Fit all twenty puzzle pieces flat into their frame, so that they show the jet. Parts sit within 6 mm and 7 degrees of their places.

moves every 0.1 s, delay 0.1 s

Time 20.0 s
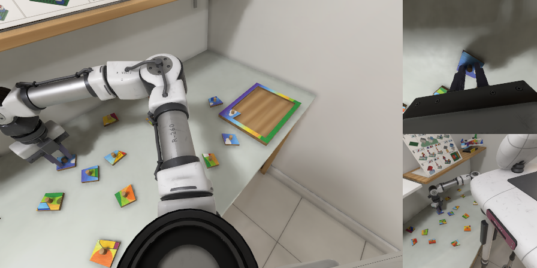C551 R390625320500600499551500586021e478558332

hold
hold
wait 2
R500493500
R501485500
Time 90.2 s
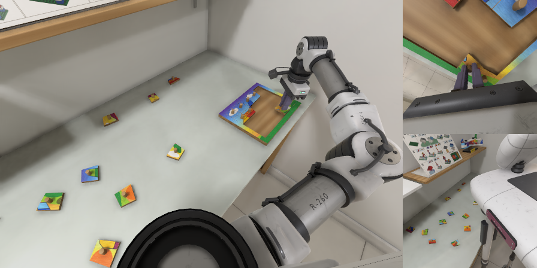C551 R581622379499600500489500599011e574574290

R502503500
R501502500
R501501500
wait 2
R500501500500500500512
hold
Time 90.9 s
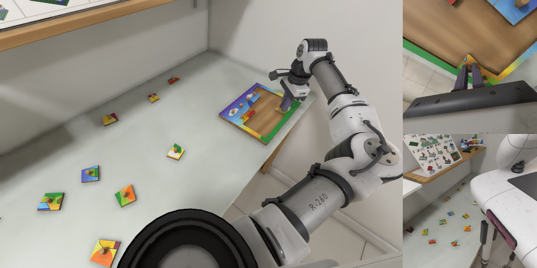C551 R582623379499600500489500599011e574574290

hold
hold
R500499500
R500493500
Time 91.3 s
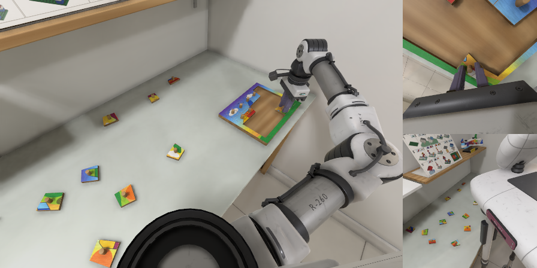C551 R582623379499600500489500599023e574575290

R499486499
R493480496
R485479493500499500500e503489492
R473483487500497500500e506490487
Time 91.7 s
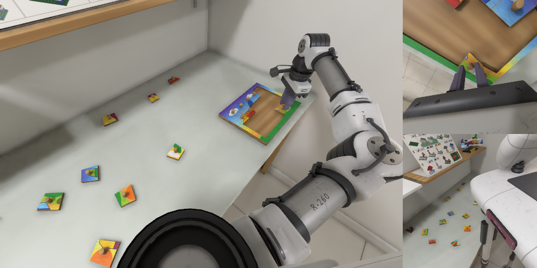C551 R581618378499600500489500599023e575572289

R462490482500496500500e508496483
R456496479500495500500e508501483
R453499478500495501500e507502485
R451500477500495501500e505502489
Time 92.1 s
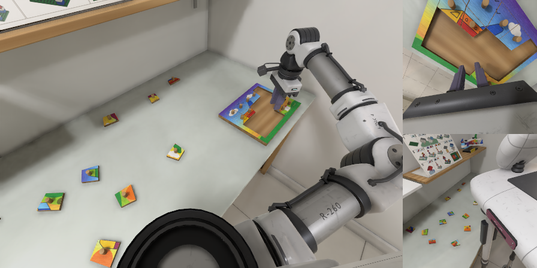C551 R566613371500600501484499599023e578570283

R451500476500494500500e503500493
R451500476499494500500e502500495
R451500477499495501500e500500500
R451501477500495501500e499501502
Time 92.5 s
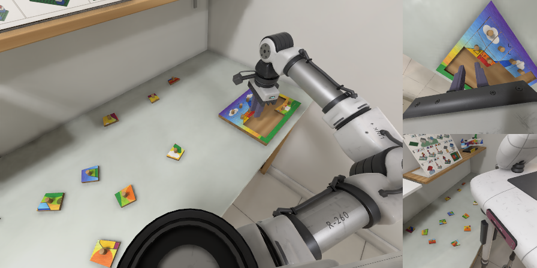C551 R545613361500600501476499597023e579570279

R450500477500494501500e498501505
R450500477500494501500e496500509
R451500477499495500500e495498512
R451500477499495500500e493499516
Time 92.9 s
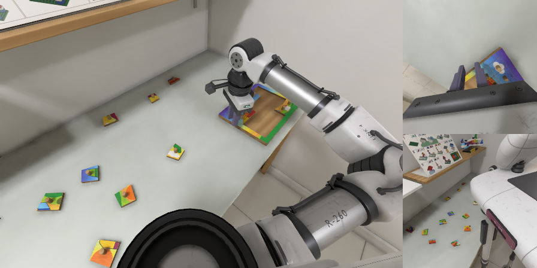C551 R524613351500600501468499595023e578570281

R451500477500494501500e491496517
R451500476500494501500
R452500476500495500500
R451500477499495500500e483494528
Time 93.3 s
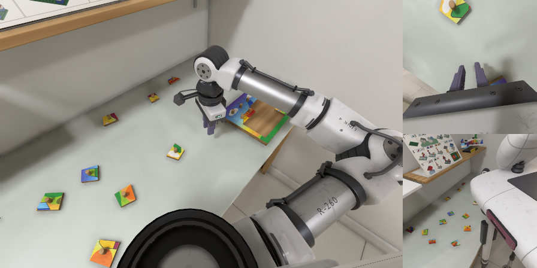C551 R503613340500600500460500592023e575568289

R451500477499494501500e480492529
R451500477500494501500e477492530
R451500476500495500500e472492533
R451500476500495500500e468492534
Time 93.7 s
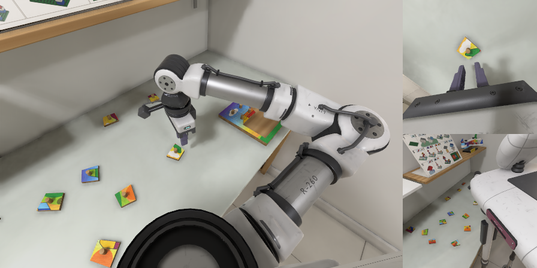C551 R482613330500600500453500588023e566565301

R451500477499494500500e464491534
R452500477499494501500e459491532
R451500477500495501500e456492531
R451500476500495500500e451492530
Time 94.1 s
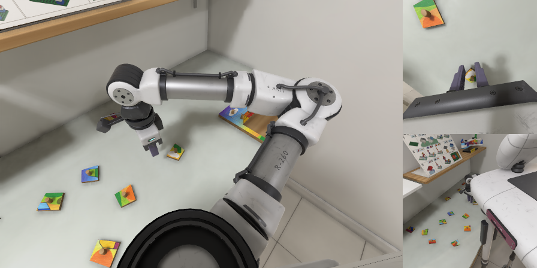C551 R461613320500600500446501584023e550561316

R451500476500494500500e448492527
R452500476500494501500e447492522
R452500476500495501500e445492518
R451500476499495500500e443493515
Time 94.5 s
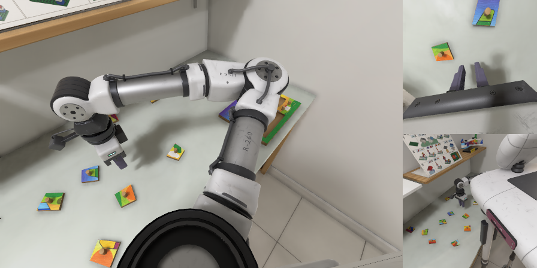C551 R440613310501600500439500579023e527557328

R451500476499494500500e442495511
R452500476500494500500e443496507
R452500476500495501500e443496502
R453500477500497501500
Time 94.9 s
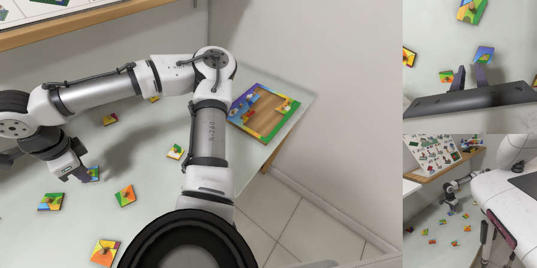C551 R419613300501600499433501574023e501554332

R455501478500498501500
R463506481
R473510486500499500500
R484511492e482503497
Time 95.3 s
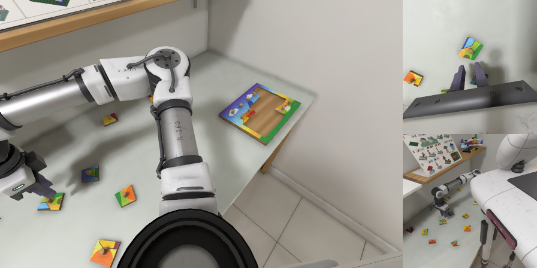C551 R400614291501600499430501571023e479555331

R493509497
R498505500
R500502500
hold
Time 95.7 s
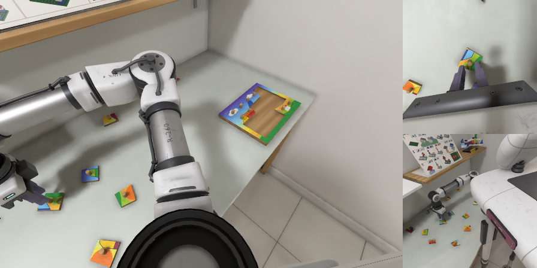C551 R395618289501600499430501571023e474556330

hold
R500503500
R500507500
R500511500
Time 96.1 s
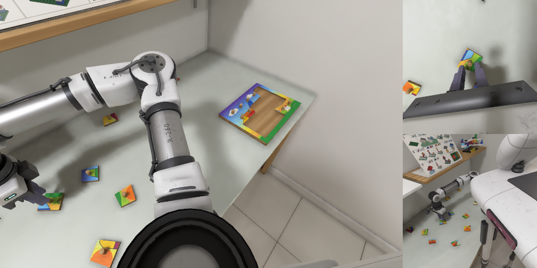C551 R395619289501600499430501571023e474556330

R500513500
R500513500
R500510500500500500477
R500505500
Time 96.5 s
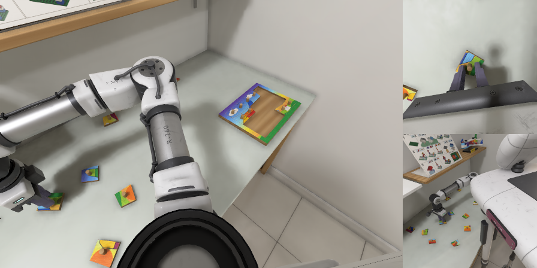C551 R395624289501600499430501571023e473559331

R500502500
hold
hold
hold
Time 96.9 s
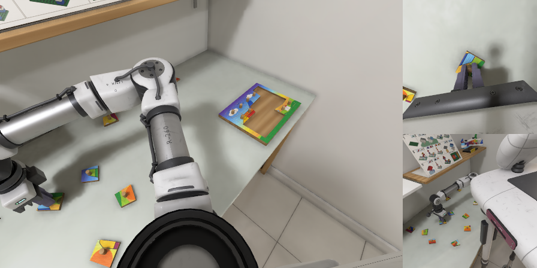C551 R395625289501600499430501571011e473560331

hold
R501493500
R502486500e504490499
R506479503500501500500e509486499
R512476506500504500500e517487501
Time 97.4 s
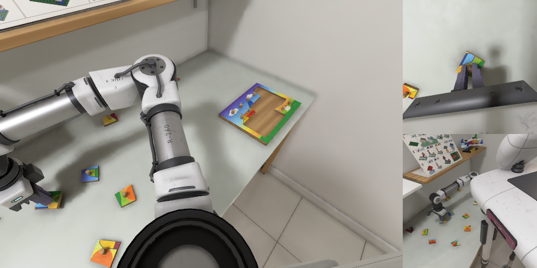C551 R396621289501600499430501571011e474558331

R523479511500508500500e528489503
R533486516500512500500e540491504
R541493519500516500500e549493503
R545498521500518500500e553496501
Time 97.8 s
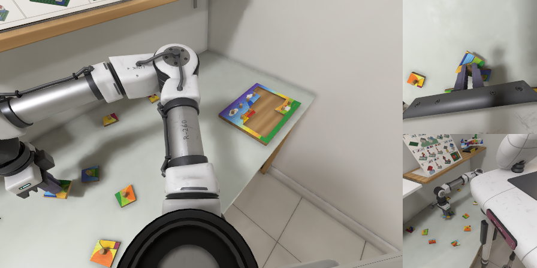C551 R407614294500600500441500580011e486553332

R546499521500519500500e555498498
R545500521500519499500e555499495
R545500522500519499500e554498490
R546500522500519499500e555500487
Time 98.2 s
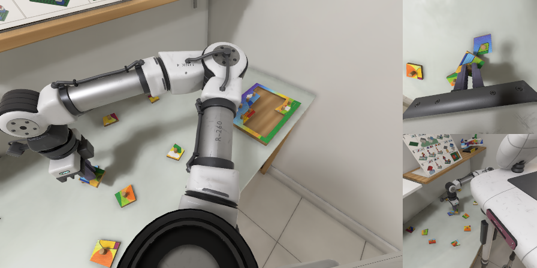C551 R427613303500600500466500594011e509552331

R546500521500519500500e555499482
R545500521500519500500e553500479
R546500522500519500500e551502475
R546500522500518499500e548502473
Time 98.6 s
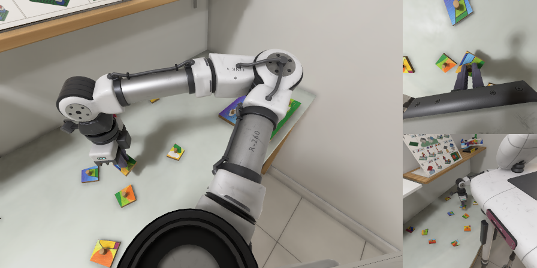C551 R447613312500600500494500600011e533552324

R546500521500518499500e545504471
R546500521500519500500e542504468
R546500521500519500500e539503466
R546500521500519499500e534503467
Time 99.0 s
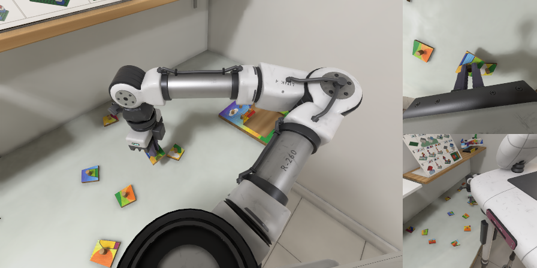C551 R467613321499600500522501598011e554554311

R546500522500519499500e530504467
R545500522500519500500e527503467
R545500521500518500500e523502468
R546500521500518499500e520502470
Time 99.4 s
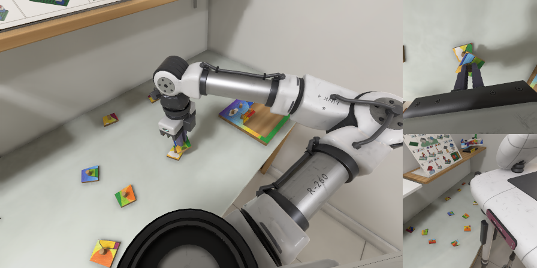C551 R487613330499600499549501587011e567556296

R546501521500519499500e517503473
R546500521500519500500e514503475
R546500521500519500500e511500477
R546500521500519500500
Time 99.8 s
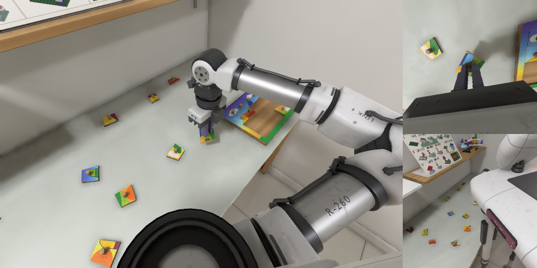C551 R507613339499600499571501570011e575557284

R545500521501519499500
R545500521501518499500
R545500521500518500500e503499491
R546500521500519500500e502498493
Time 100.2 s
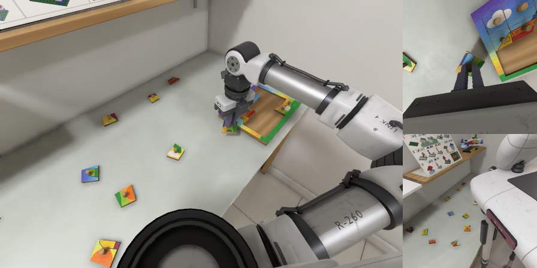C551 R526613348499600500588501548011e578558277

R546500521500519499500e502500495
R545500521500519500500e501501498
R546500521500519500500e500501501
R546500521500518499500e499501503
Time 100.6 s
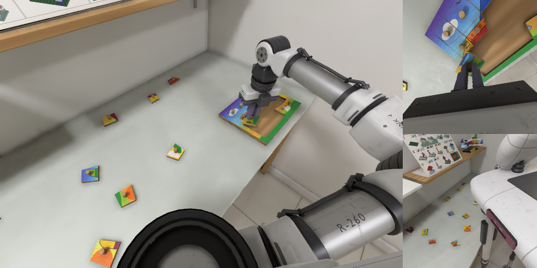C551 R546613357498600499598502521011e579558275

R546501522500515499500e497502509
R545502522500511499500e497504509
R538504518501506500500e498507510
R529508514e498506509
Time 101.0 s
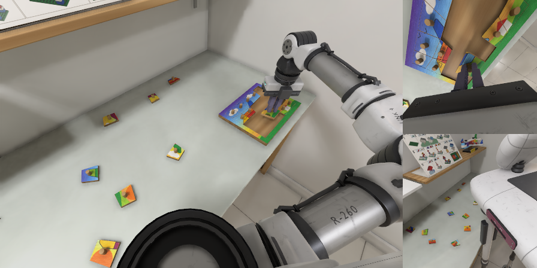C551 R566614367499600499600501501011e578560278

R517510508
R507509504500500499500
R502505502
hold
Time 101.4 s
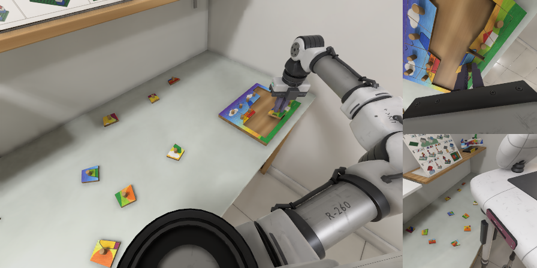C551 R572618370499600500600501500011e578562281

hold
R500500499
hold
R500500500
hold
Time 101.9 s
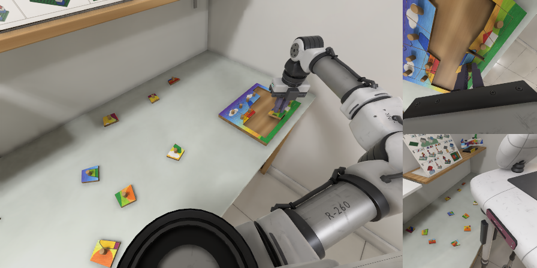C551 R573618370499600500600501500011e578562281

hold
R500504500500501500500
R499508500
R499510500
R500510500
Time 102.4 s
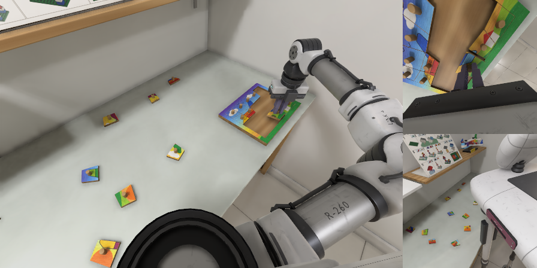C551 R572620370499600500600501499011e578563281

R501508500
R502505500
R502502500
R502502500
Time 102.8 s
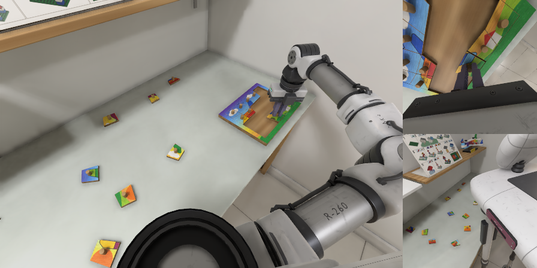C551 R573623370499600500600501499011e578565281

hold
hold
R500501500500500500512
hold
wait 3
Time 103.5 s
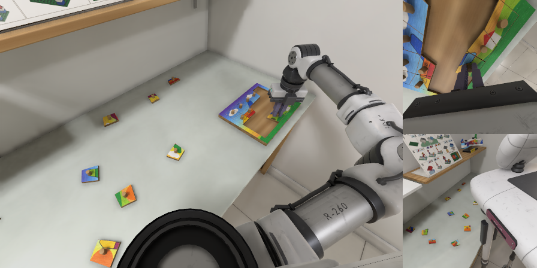C551 R573623370499600500600501499015e578566281

hold
R500496500
R500489500
R496483498
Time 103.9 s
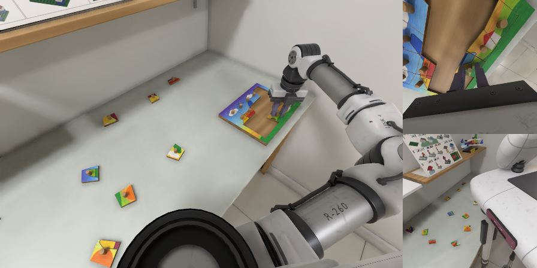C551 R573622370499600500600501499023e578565281

R488479495e499486497
R477481490500499500500e500485493
R466487484500498500500e502489489
R457494480500498500500e503493488
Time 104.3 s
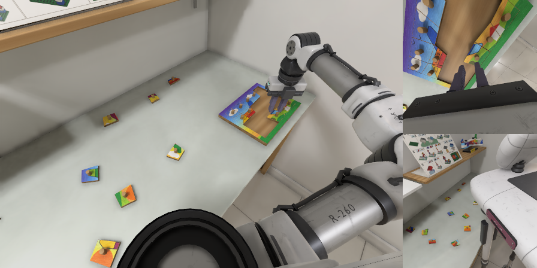C551 R566614367500600500600500500023e578560279

R453498478500498500500e502494491
R451499477500498500500e501494493
R450500477499497501500e500495496
R450500477499497501500e499495500
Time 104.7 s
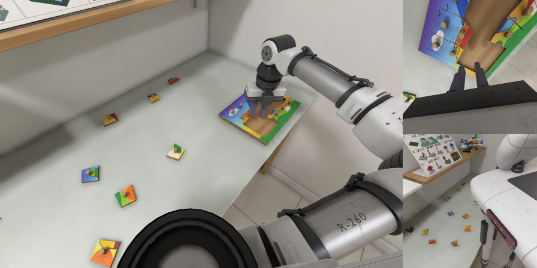C551 R545613357500600500600500503023e579557274

R450500478500497501500e497495504
R450500478e496494506
R450500477500498500500e495494509
R450500477500497500500e493494513
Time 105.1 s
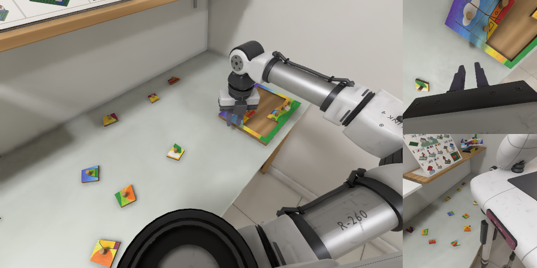C551 R524613347500600500600500507023e578555275

R450500478500497501500e491493516
R451500477499497501500e489493519
R451500477499497501500e487492522
R450500478500497501500e484492525
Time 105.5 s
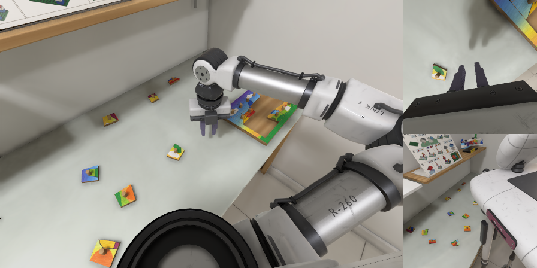C551 R503613337500600499599500511023e574551282

R450500477500497500500e481491528
R450500477500498500500e477494532
R450500477500498501500e476507537
R450500477500497501500e472508539
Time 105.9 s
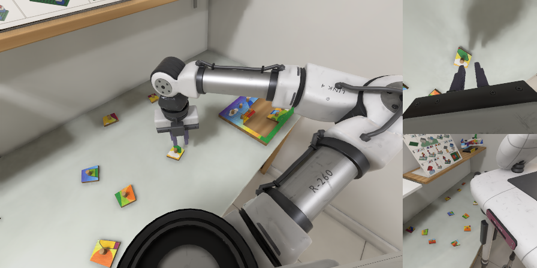C551 R481613327500600500599500515023e566548294

R450500477500497501500e465499537
R450500477500497500500e460494536
R451500477e457507539
R451500477499498501500e453509536
